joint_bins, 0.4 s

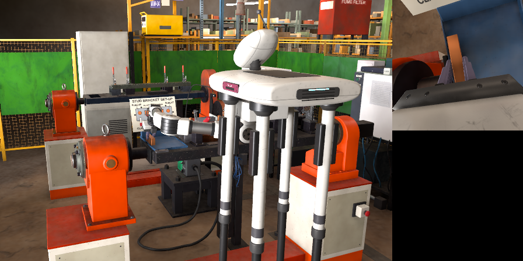R joints -78 96 90 88 90 58 -12, 831 314 1021, 54 -1 -84, 1 -100 1, 24. Torso joints 684. Base. Camera -1309 882 1602, 90 -36 -24, -37 -93 0

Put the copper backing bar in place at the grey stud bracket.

130 141 111 121 108 145 143 1 128 128 128 128
